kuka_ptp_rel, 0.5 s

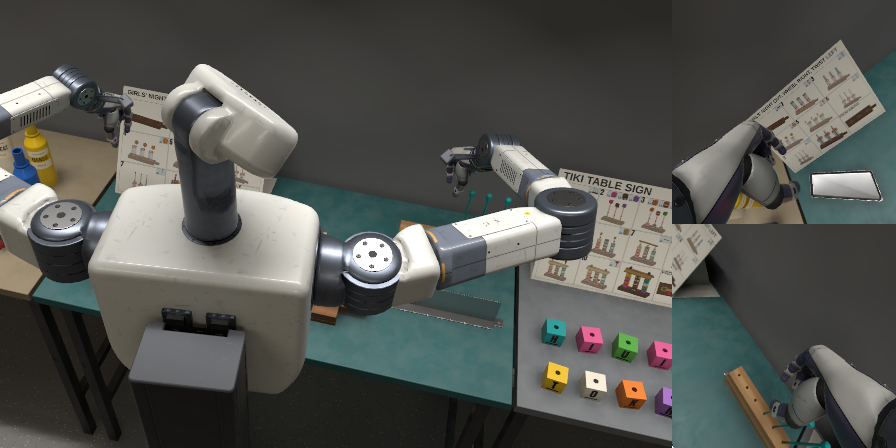R joints 99 69 -117 84 101 -34 -7, 612 -432 278, 2 3 -100, 96 29 3, 17, tips 15 24 124, 15 70 125, 6 43 74, -10 40 66, -21 39 59. L joints 89 65 -96 93 75 -48 25, 622 361 314, 0 0 -100, -99 17 0, 27, tips 15 -18 124, 15 -76 126, 7 -44 74, -10 -40 66, -21 -39 59. Torso joints 872. Base. Camera -561 -174 1281, 71 1 -71, 8 -99 7

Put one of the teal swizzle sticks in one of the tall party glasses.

R: PTP_REL {A1 -6.19, A2 -5.16, A3 6.31, A4 -17.07, A5 11.67, A6 -5.37, A7 -16.60}
R: GRIP(17.2)
L: PTP_REL {A1 0.16, A2 0.10, A3 0.05, A4 0.14, A5 0.08, A6 -0.18, A7 -0.02}
L: GRIP(26.9)
SET_torso({t1 -1.4})
